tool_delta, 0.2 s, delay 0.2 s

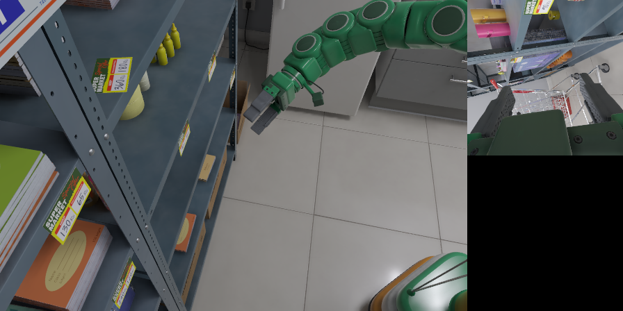R 50 655 584, -66 42 -62, 21 90 39, 94. Camera 1634, 0 80 59, 100 0 0

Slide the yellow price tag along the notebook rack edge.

R520548530530511491500
